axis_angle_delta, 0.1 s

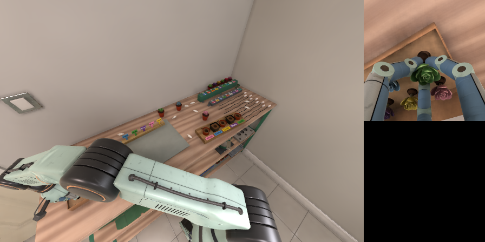R 425 499 903, 0 0 -100, 83 55 0, 6, tips 0 -11 146, 9 5 146, -10 6 146. Base. Head -33 46. Camera 39 166 1534, 58 -38 -72, -55 -84 0

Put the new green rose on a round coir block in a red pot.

position: -0.1 -0.8 3.6; rotation: -0.07 0.06 1.00 0.5; gripper: 0.0; thumb: 0.0 0.3 -0.1; index: -0.4 -0.2 -0.2; middle: 0.5 -0.3 -0.3
base: 0.0 0.0 0.0
